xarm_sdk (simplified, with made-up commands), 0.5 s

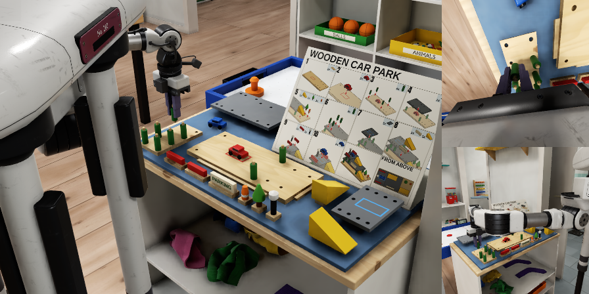R 774 -73 89, 0 0 -100, -61 -79 0, 17. Base. Camera -598 -461 757, 86 16 -49, 16 -99 -4
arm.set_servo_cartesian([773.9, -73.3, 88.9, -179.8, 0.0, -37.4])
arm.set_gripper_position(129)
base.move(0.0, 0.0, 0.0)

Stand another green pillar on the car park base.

arm.set_servo_cartesian([759.4, -184.7, 90.3, -179.8, 0.1, -37.4])
arm.set_gripper_position(0)
